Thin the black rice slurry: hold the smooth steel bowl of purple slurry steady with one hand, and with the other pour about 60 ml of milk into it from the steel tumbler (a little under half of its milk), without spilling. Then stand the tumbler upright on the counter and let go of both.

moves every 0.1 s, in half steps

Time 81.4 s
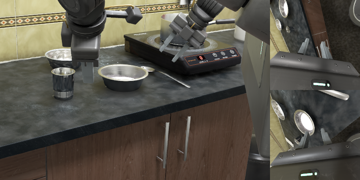C521 R532601592446583515580556478040e618514553 L480572464500583556500556417040e467482373

hold
hold
hold
hold
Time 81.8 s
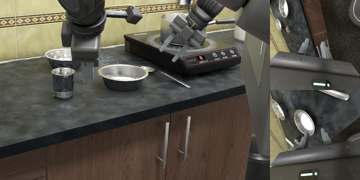C521 R532601592446583515580556478040e618514553 L480572464500583556500556417040e467482373

hold
hold
hold
hold
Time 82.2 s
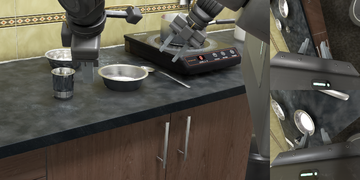C521 R532601592446583515580556478040e618514553 L480572464500583556500556417040e467482373

done
